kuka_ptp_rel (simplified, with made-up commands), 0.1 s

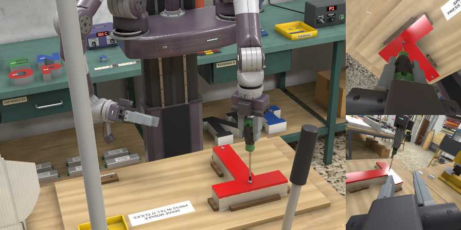R joints 49 54 56 80 -96 -85 -39, 380 -218 1106, 67 74 -7, 67 -56 49, 38. L joints -19 56 18 61 0 44 -31, 550 23 1098, 2 0 -100, -77 -64 -1, 32. Torso joints 966. Base. Camera 1752 -547 1854, -85 25 -46, 30 95 -5

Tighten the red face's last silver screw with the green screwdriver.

L: PTP_REL {A1 0.05, A2 0.04, A3 -0.07, A4 -0.11, A5 -0.03, A6 0.21, A7 11.61}
L: GRIP(0.0)
